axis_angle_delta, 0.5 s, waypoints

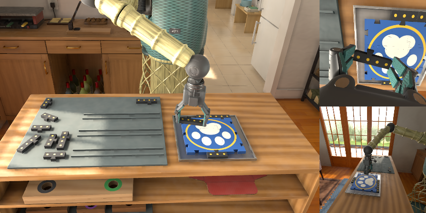R 751 70 81, -1 -1 -100, 16 99 -1, 94. Base. Camera 1680 -42 725, -85 -2 -53, -3 100 2

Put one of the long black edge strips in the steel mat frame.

position: 9.9 14.8 -0.9; rotation: 0.03 -0.06 1.00 10.3; gripper: 8.5
base: 0.0 0.0 0.0
